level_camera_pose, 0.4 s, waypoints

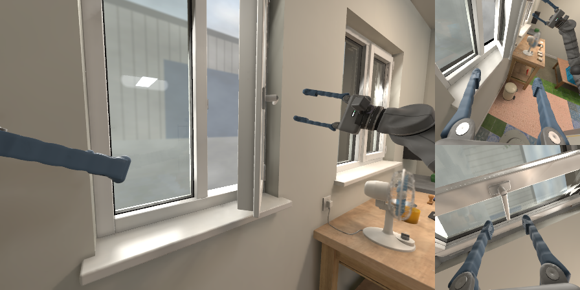R 281 -71 592, -68 -26 69, 26 -96 -10, 70. L -179 53 268, 59 38 71, 77 -3 -63, 124. Camera 1492, 0 9 100, 100 0 0
R570482398432474569526404490070 L455513317559538571577497437124

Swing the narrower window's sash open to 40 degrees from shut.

R574484394432474568526404490070
